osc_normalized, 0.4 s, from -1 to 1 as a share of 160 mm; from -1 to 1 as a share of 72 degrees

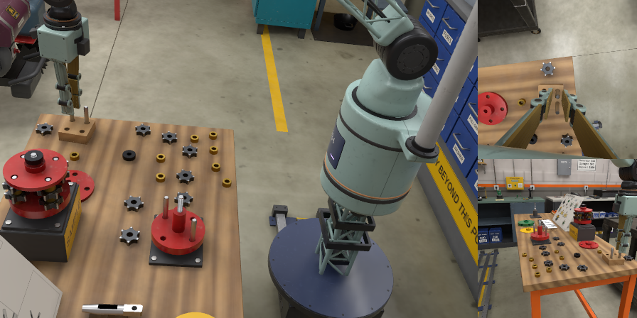R 933 46 89, 0 0 -100, -26 -97 0, 26. Camera 615 1255 924, -11 -77 -63, -99 4 13

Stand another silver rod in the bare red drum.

[0.002, 0.003, -0.009, 0.000, 0.000, 0.000, 1.00]
